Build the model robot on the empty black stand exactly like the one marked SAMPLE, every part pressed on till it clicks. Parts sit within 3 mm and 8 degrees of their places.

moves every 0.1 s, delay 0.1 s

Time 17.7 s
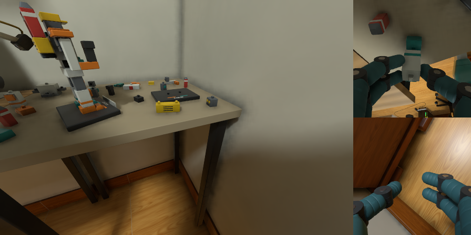C529 R558659176504579438423542548025t500478645i512521647m488521647e538544232 L417517289490594468598504481016t500516645i512483646m488483646e369437262 E497529

hold
hold
L500492500
L500483501
L498474504501496501500
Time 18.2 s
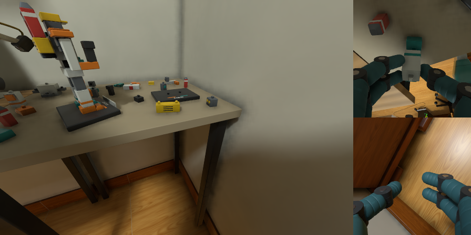C529 R558659176504579438423542548025t500478645i512521647m488521647e538544232 L417515289490594468598504481016t500516645i512483646m488483646e369436261 E497529

L496469509502490503500
L492476519506477508500
L488487528510464512500e504492502
L487497530511458513500t500478490i500520491m500520491e504494504
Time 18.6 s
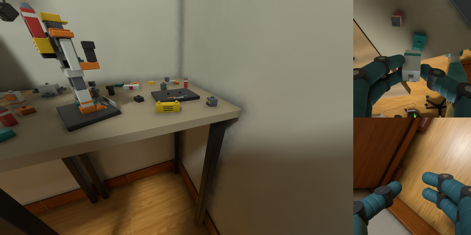C529 R558659176504579438423542548025t500478645i512521647m488521647e539543231 L414505295489596472599513507016t500516645i512483646m488483646e369433260 E497529

L488501529511458512500e504496505
L487503528512457510500
L487503528513456509500
L487504528513456509500
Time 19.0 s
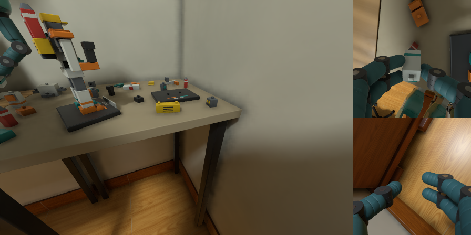C529 R558660176504579438423542548025t500478645i512521647m488521647e539544231 L409505307488597480576522561016t500516645i512483646m488484646e370432261 E497529

L488503528513457508500
L489503528513457506500e504498505
L488504528513456505500e505497506
L488503528514456504500
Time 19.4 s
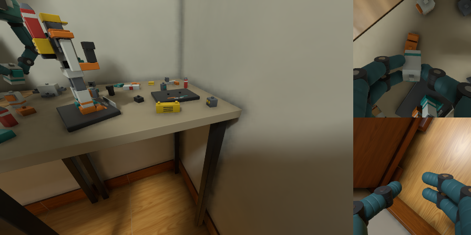C529 R558660176504579438423542548025t500478645i512521647m488521647e539544231 L403507321486599492510509599016t500516645i512483646m488484646e373432265 E497529

L488503528514457502500
L488504528514457501500
L487504528514456500500
L487503528514456499500e505500507
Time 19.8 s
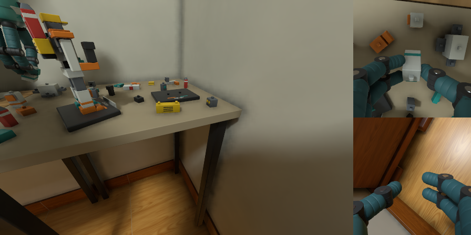C529 R558660176504579438423542548025t500478645i512521647m488521647e539544231 L398508334484599503446489584016t500516645i512483646m488484646e374434268 E497529

L488503528514456498500e506499507
L489503528515456496500e506502509
L488504528515456495500e505504508
L487504528515457494500e505504508
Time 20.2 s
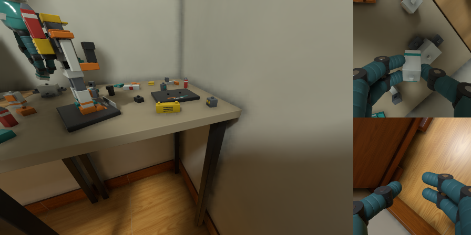C529 R558660176504579438423542548025t500478645i512521647m488521647e539544231 L392510347483598513406480529016t500516645i512483646m488484646e377434272 E497529

L488505527515457493500
L489506527515458492500
L489509525514462492500
L490514523512467492500
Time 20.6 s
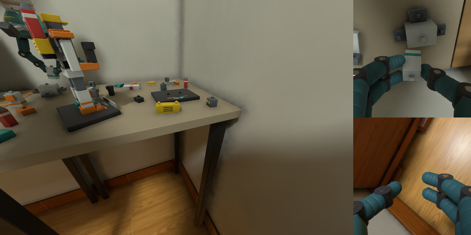C529 R558660176504579438423542548025t500478645i512521647m488521647e539544231 L387513359482596523407492463016t500516645i512483646m488484646e380438276 E497529

L491518519509475494500
L494518513506485496500
L498516506503494498500
L499509501
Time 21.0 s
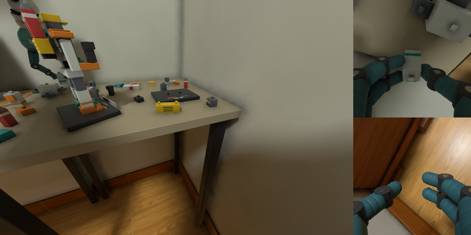C529 R558660176504579438423542548025t500478645i512521647m488521647e539544231 L384520366482594528424504435016t500516645i512483646m488484646e382442280 E497529

L500503500
hold
hold
L500503500500500501500
L500506500
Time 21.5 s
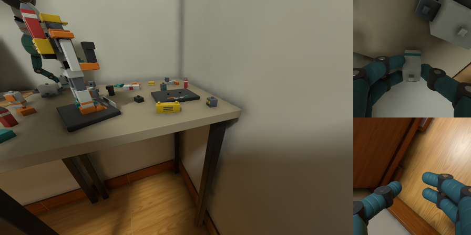C529 R558660176504579438423542548025t500478645i512521647m488521647e539544231 L384522366481594528424505435016t500516645i512483646m488484646e382443280 E497529

L501508500499500501500
L501506500
L500504500
L499503500
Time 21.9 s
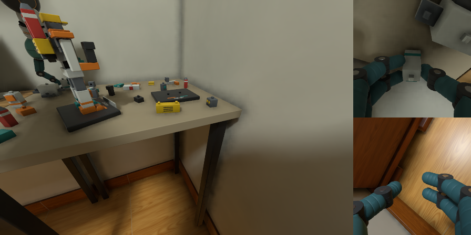C529 R558660176504579438423542548025t500478645i512521647m488521647e539544231 L384524366480594528424503435016t500516645i512483646m488484646e382444281 E497529

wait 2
Lt500482492i500515494m500515494
Lt500494498i500505498m500505498
Lt500501500i500499500m500499500
Lt500502500i500498500m500498500
Lt500503500i500497500m500497500
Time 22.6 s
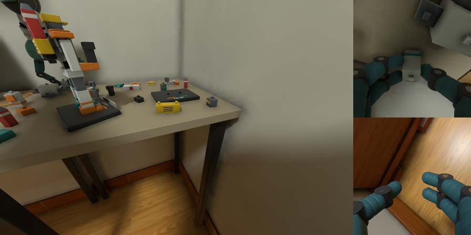C529 R558660176504579438423542548025t500478645i512521647m488521647e539544231 L384525366480594528424503435019t500518645i512481646m488481646e382444281 E497529

Lt500504500i500496500m500496500
Lt500506500i500495500m500495500
hold
hold
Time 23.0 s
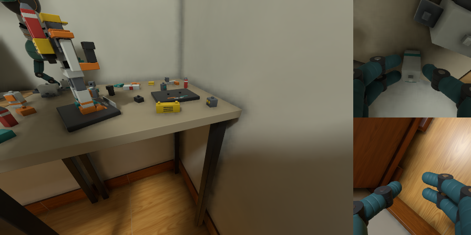C529 R558660176504579438423542548025t500478645i512521647m488521647e539544231 L384525366480594528424503435029t500524645i512477646m488477646e382444281 E497529

hold
L500499500
L500493500
L500486498e500490497
L500480489497503499500
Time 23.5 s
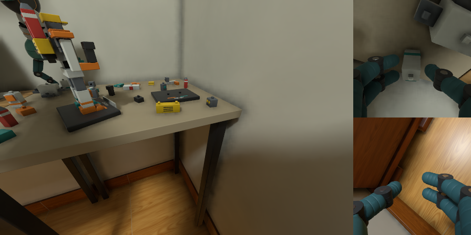C529 R558660176504579438423542548025t500478645i512521647m488521647e539544231 L384523366480594528424503435032t500525645i512476646m488476646e382442280 E497529

L499477477493506497500
L498483462490510496500
L498492451487512495500
L497497448487513494500
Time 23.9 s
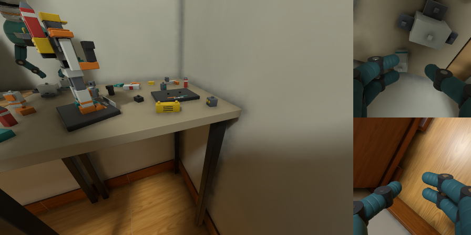C529 R558659176504579438423542548025t500478645i512521647m488521647e538544232 L383515356486597521419500442032t500525645i512476646m488476646e377438274 E497529

L498499451488512494500
L498500457489510494500
L498500465491508495500
L499500474495505497500
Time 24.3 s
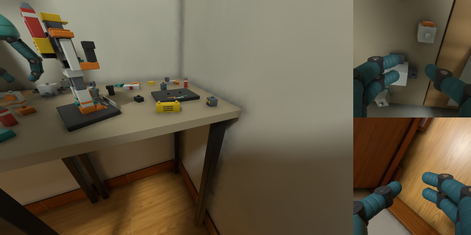C529 R558659176504579438423542548025t500478645i512521647m488521647e538544232 L383514333497600504409499458032t500525645i512476646m488476646e367437259 E497529

L500500483497503498500
L500500492
hold
L500500500
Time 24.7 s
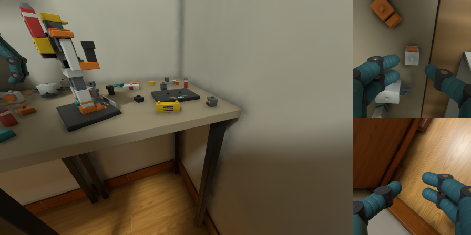C529 R558659176504579438423542548025t500478645i512521647m488521647e538544232 L382514326500600500407500462032t500525645i512476646m488476646e366437256 E497529

hold
L500501500
L500508500e501499502
L500516499500499500500e501501503
L501518500e501503504
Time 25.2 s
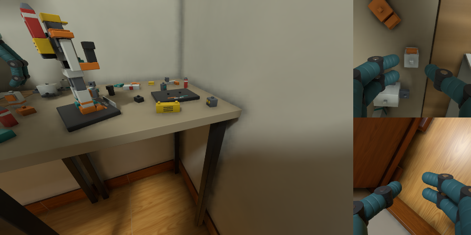C529 R558660176504579438423542548025t500478645i512521647m488521647e539544231 L383518326500600500408500462032t500525645i512476646m488476646e366438257 E497529

L500519500e501503504
L500514500
L500510499
L500505500
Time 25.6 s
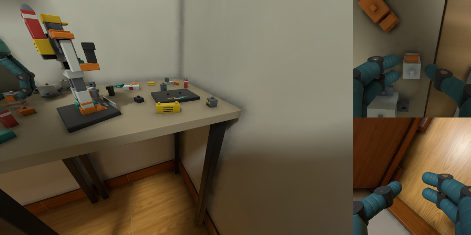C529 R558660176504579438423542548025t500478645i512521647m488521647e539544231 L383525326500600500408500461032t500525645i512476646m488476646e366439258 E497529

hold
hold
Lt500497500i500504500m500504500
Lt500493500i500507500m500507500
Lt500494499i500505499m500505499
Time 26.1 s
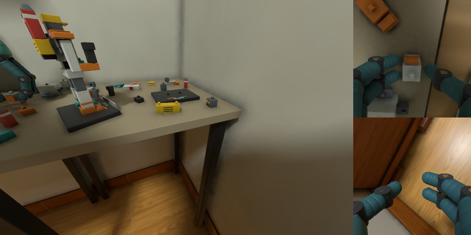C529 R558660176504579438423542548025t500478645i512521647m488521647e539544231 L383525326500600500408500461026t500522645i512479647m488479646e366439258 E497529

Lt500499500i500502500m500502500
Lt500496500i500504500m500504500
Lt500497501
Li500504500m500504500
Lt500495498i500504498m500504498
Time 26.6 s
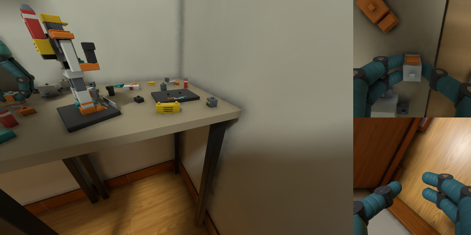C529 R558660176504579438423542548025t500478645i512521647m488521647e539544231 L383525326500600500408500461019t500519645i512482647m488482647e366439258 E497529

Lt500485493i500512495m500512495
Lt500476487i500518492m500518492
Lt500476487i500519492m500519492
Lt500476488
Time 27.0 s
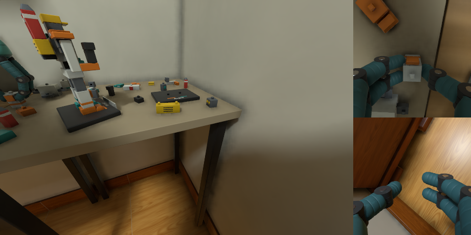C529 R558660176504579438423542548025t500478645i512521647m488521647e539544231 L383525326500600500408500461016t500517644i512483646m488484646e366439258 E497529

Li500521491m500520491
hold
hold
L500493500
L501485499500504500500
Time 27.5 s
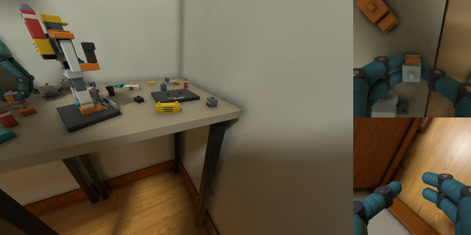C529 R558660176504579438423542548025t500478645i512521647m488521647e539544231 L383524326500600500408500461015t500516644i512483646m488484646e366439258 E497529

L502482498500516500500
L503484498500530501500
L505485497499540501500
L508487495499546500500
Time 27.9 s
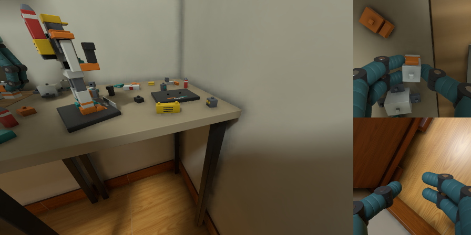C529 R558660176504579438423542548025t500478645i512521647m488521647e539544231 L384516325499600500400499501015t500516644i512483646m488484646e366438256 E497529

L512490493499548500500
L513493491499548500500e500496497
L514496491498548500500
L515498491499549500500
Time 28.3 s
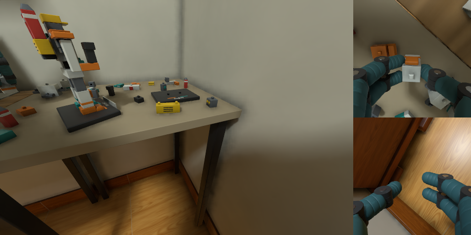C529 R558660176504579438423542548025t500478645i512521647m488521647e539544231 L390513322499600499426500568015t500516644i512483646m488484646e365437254 E497529

L515500491499549500500
L514501491498548500500
L514503491498548500500
L514504491499546499500e501498500
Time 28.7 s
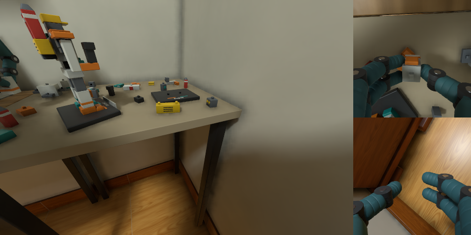C529 R558660176504579438423542548025t500478645i512521647m488521647e539544231 L395513318498600498483502598015t500516644i512483646m488484646e365437254 E497529

L511505493499539499500
L509507495499532499500
L506510497499523500500
L503510498499514500500
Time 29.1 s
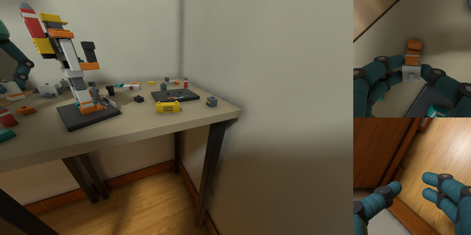C529 R558660176504579438423542548025t500478645i512521647m488521647e539544231 L400516315498600497540503592015t500516644i512483646m488484646e365437254 E497529

L502506499500507500500
L501502500
hold
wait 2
L499502500
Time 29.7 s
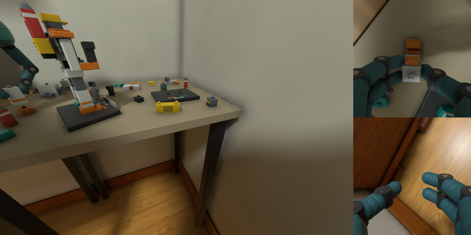C529 R558660176504579438423542548025t500478645i512521647m488521647e539544231 L400518315498600497546503589015t500516644i512483646m488484646e365438255 E497529

L499504500
L500506500
L500507500
L500507500
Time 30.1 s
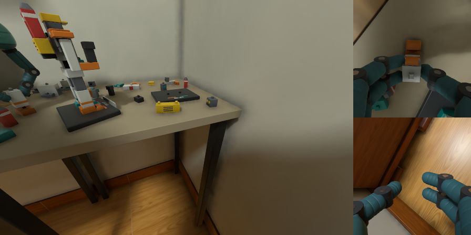C529 R558660176504579438423542548025t500478645i512521647m488521647e539544231 L400520315498600497545503589015t500516644i512483646m488484646e365438255 E497529

L500508500
L500509500
L500513500
L500514500
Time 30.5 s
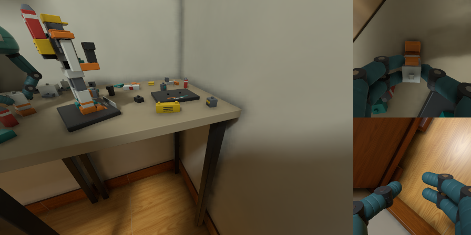C529 R558660176504579438423542548025t500478645i512521647m488521647e538544232 L400522315497600498545503589015t500516644i512483646m488483645e365439256 E497529

hold
L499507499
L499501499
L500501499
hold
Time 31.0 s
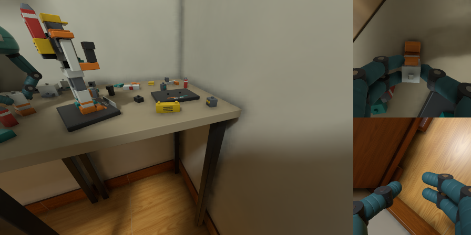C529 R558660176504579438423542548025t500478645i512521647m488521647e539544231 L400521315498600497545503589015t500516644i512483646m488483645e365439256 E497529

hold
L500499500
L500497500
L500497500
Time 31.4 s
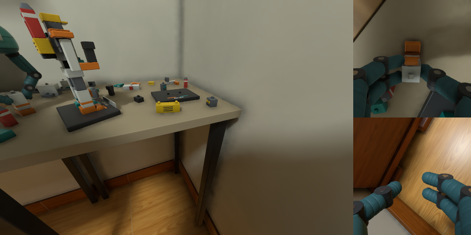C529 R558660176504579438423542548025t500478645i512521647m488521647e539544231 L400521315498600497545503589015t500516644i512483646m488483645e365439256 E497529

hold
hold
hold
L500492500
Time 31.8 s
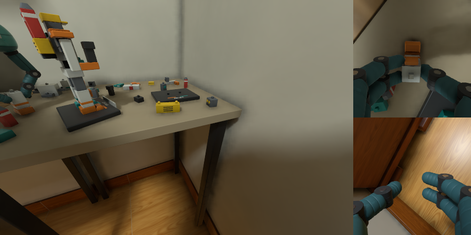C529 R558660176504579438423542548025t500478645i512521647m488521647e539544231 L400521315498600497545503589015t500516644i512483646m488483645e365439255 E497529

L500483500
L500471499
L500461499
L500452500e501488493
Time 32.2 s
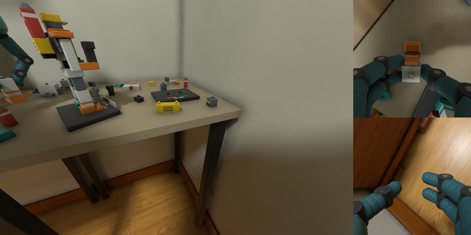C529 R558660176504579438423542548025t500478645i512521647m488521647e539544231 L400511315498600498545503589015t500516644i512483646m488483645e365437253 E497529

L500446500e502487494
L501445499e503488497
L503447501499498500500e505488502
L513455510500490500500e512485514
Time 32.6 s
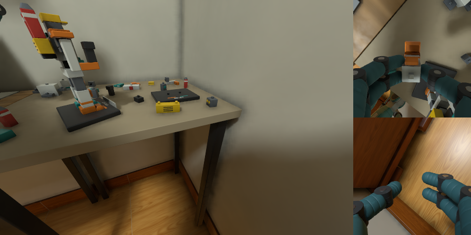C529 R558660176504579438423542548025t500478645i512521647m488521647e539544231 L401485315498600498544503590015t500516644i512483646m488483645e366431251 E497529

L525467520500480500500
L535489528500471500500
L541508533501464500500
L542518534501460500500
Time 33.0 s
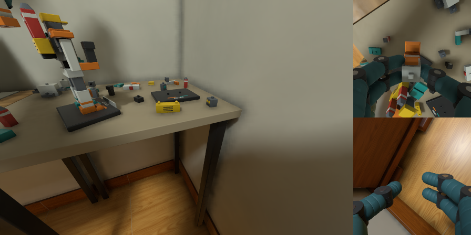C529 R558660176504579438423542548025t500478645i512521647m488521647e539544231 L415478326498600498504503600015t500516644i512483646m488483645e376426265 E497529

L541520533501460499500e531496535
L543521530502460499500
L544521527501460500500
L547522521501460499500
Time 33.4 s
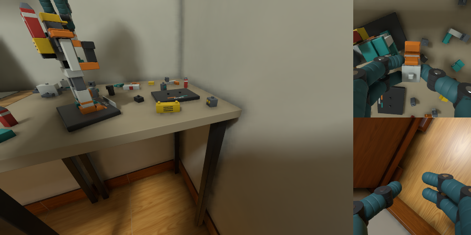C529 R558659176504579438423542548025t500478645i512521647m488521647e539544231 L434487340500600498446502584015t500516644i512483646m488483645e390425280 E497529

L550522516501460499500
L550521509501461499500e535499521
L552522504500460499500
L552520501500460499500
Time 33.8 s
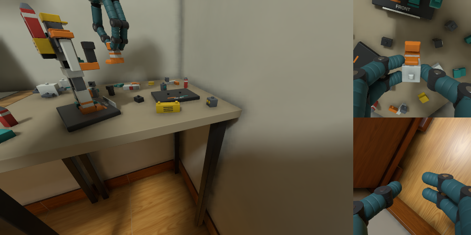C529 R558660176504579438423542548025t500478645i512521647m488521647e539544231 L456497344501600499408502539015t500516644i512483646m488483645e406426290 E497529

L552521498500460499500
L550520497500462499500
L547520497500465499500
L540521498500473499500
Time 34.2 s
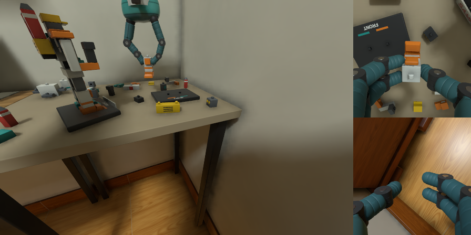C529 R558660176504579438423542548025t500478645i512521647m488521647e539544231 L479506343502600499402502482015t500516644i512483646m488483645e423427296 E497529

L529521499500483499500
L517519499500491499500
L508515499
L503509500t500476488i500520492m500520493
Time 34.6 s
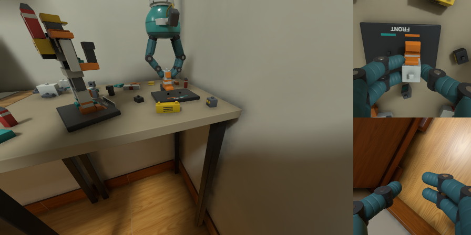C529 R558660176504579438423542548025t500478645i512521647m488521647e539544231 L487515343503600500406503465015t500516644i512483646m488483645e431431299 E497529

hold
hold
hold
hold
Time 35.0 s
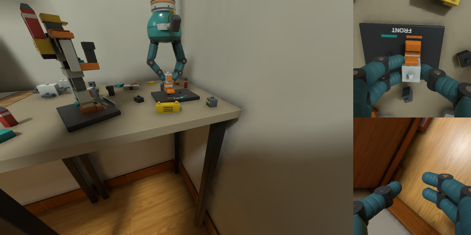C529 R558660176504579438423542548025t500478645i512521647m488521647e539544231 L488515343503600500406503466015t500516644i512483646m488483646e431432299 E497529

L499502500501500499500
L499504500502500499500
L499506500
L499507500
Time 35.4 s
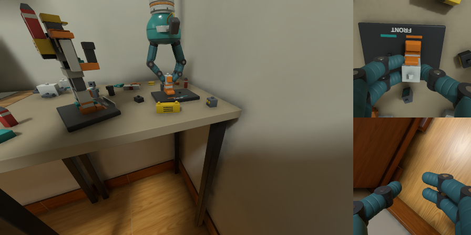C529 R558660176504579438423542548025t500478645i512521647m488521647e539544231 L487517343504600502406504466015t500516644i512483646m488483646e430432299 E497529

L500508500
L500508500
L500510500
L500514500
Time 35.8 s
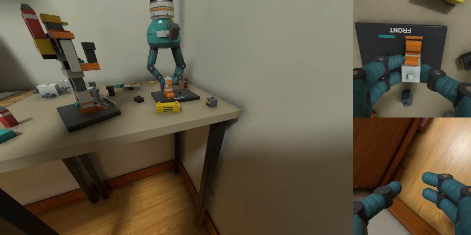C529 R558660176504579438423542548025t500478645i512521647m488521647e539544231 L487519343504600502406505466015t500516644i512483646m488483646e430433299 E497529

L500514500
hold
L499508500
L499502500
L500502500
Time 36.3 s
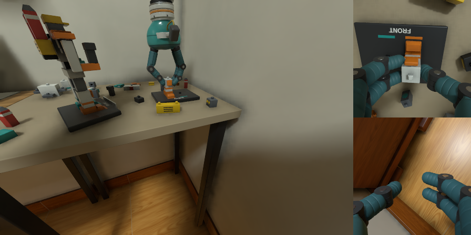C529 R558660176504579438423542548025t500478645i512521647m488521647e539544231 L487519343504600502406505466015t500516644i512483646m488483646e430433299 E497529

L500502500
hold
hold
L500500500
L500497500
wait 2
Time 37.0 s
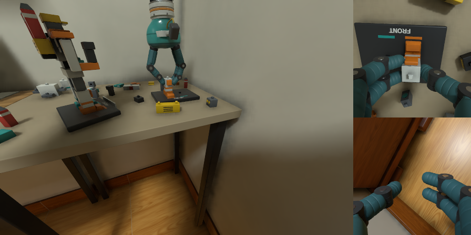C529 R558660176504579438423542548025t500478645i512521647m488521647e539544231 L487518343504600502406504466015t500516644i512483646m488483646e430432299 E497529

hold
L500498500
L500497500
hold
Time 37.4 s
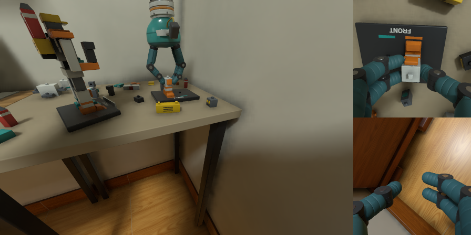C529 R558660176504579438423542548025t500478645i512521647m488521647e539544231 L487518343504600502406504466015t500516644i512483646m488483646e430432299 E497529

hold
hold
L500501500t500488495i500511496m500511496
L500504500t500501500i500501500m500501500
Lt500501500i500498500m500499500
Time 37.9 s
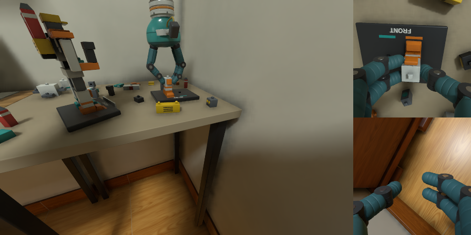C529 R558660176504579438423542548025t500478645i512521647m488521647e539544231 L487518343504600502406504466016t500516644i512482646m488483646e430432299 E497529

L500499500t500502500i500497500m500497500
L500493500t500502500i500496500m500496500
L499484500t500503500i500496500m500496500
L493473501e495483493
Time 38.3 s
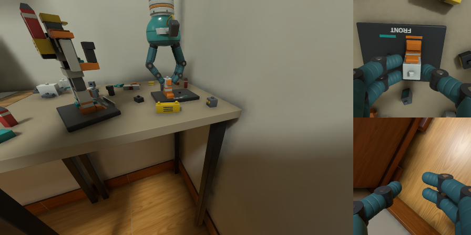C529 R558660176504579438423542548025t500478645i512521647m488521647e539544231 L487515343504600502406504466024t500520644i512479646m488479647e429431298 E497529

L484468503501499501500t500502500m500497500e490480491
L467477507502497503500t500503500i500499500
L451492511503495504500t500503501i500499500
L443501513504493504500t500503501m500499500
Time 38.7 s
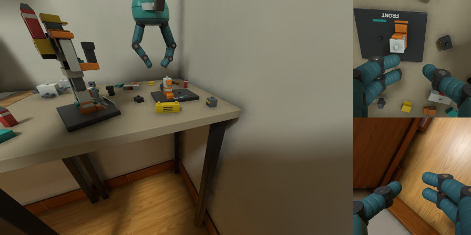C529 R558660176504579438423542548025t500478645i512521647m488521647e539544231 L476506345501600504407503463028t500523644i512477646m488477647e425425295 E497529

L442505513504493504500
L443506512504493505500
L443507512504493505500
L443506513505493504500
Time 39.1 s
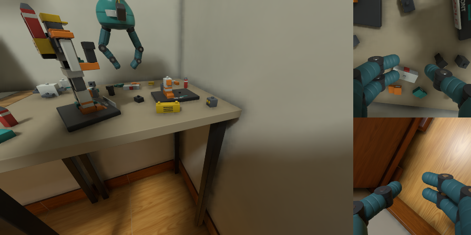C529 R558660176504579438423542548025t500478645i512521647m488521647e539544231 L451508351494599510412499453031t500525645i512476646m488476647e411424291 E497529

L442507513505493504500
L443506513505493505500
L444506513505494505500e482503491
L443506513505494504500e483503491
